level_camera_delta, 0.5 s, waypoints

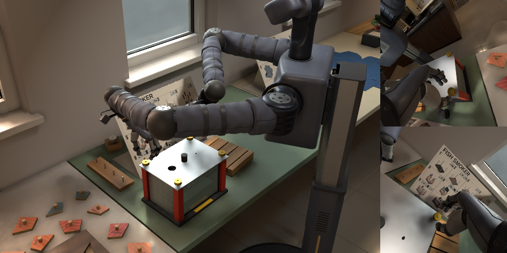R -10 850 1349, 2 100 1, -75 1 66, 35, tips 15 22 125, 24 72 126, 6 72 125, -10 40 66, -21 39 60. L -164 846 1194, 0 100 1, -92 0 38, 35, tips 15 -22 124, 24 -72 125, 7 -72 125, -10 -40 66, -22 -39 60. Base. Camera 1062, -1 53 85, 100 1 0

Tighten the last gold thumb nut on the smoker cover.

R511486479501449499499t500500500i500500500m500500500r500500499l500500500 L517490472514456497501t500499500i500500500m500501500r500500499l500500500 B500500500
